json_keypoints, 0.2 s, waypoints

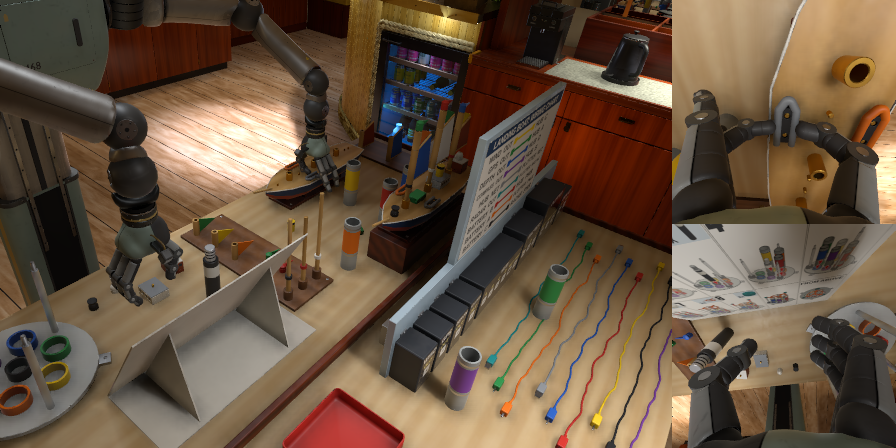R 577 -188 1055, 0 -1 -100, -20 -98 1, 64, tips 0 -41 145, 23 40 146, 0 40 146, -23 40 147. L 462 568 899, 2 -1 -100, -99 12 -3, 20, tips 0 21 128, 23 -84 143, 0 -16 130, -23 -78 145. Base. Camera 1211 -658 1726, -38 72 -57, 86 51 7
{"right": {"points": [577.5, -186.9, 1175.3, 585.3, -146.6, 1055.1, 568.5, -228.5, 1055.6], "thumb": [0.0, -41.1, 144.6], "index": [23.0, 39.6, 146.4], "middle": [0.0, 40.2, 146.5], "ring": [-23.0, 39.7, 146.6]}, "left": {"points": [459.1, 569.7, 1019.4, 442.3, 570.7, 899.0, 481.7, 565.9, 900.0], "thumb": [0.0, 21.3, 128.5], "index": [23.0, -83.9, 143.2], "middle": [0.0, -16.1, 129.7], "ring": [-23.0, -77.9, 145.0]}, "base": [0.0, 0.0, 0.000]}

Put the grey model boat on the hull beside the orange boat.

{"right": {"points": [577.7, -187.0, 1175.3, 585.6, -146.3, 1055.1, 568.7, -228.6, 1055.5], "thumb": [0.0, -41.2, 144.6], "index": [23.0, 39.9, 146.4], "middle": [0.0, 40.5, 146.5]}, "left": {"points": [459.1, 569.7, 1018.8, 441.6, 570.9, 898.3, 482.6, 565.9, 899.4], "thumb": [0.0, 22.2, 128.5], "index": [23.0, -86.3, 141.9], "middle": [0.0, -16.4, 130.1], "ring": [-23.0, -78.0, 145.0]}, "base": [-0.1, 0.2, 0.000]}
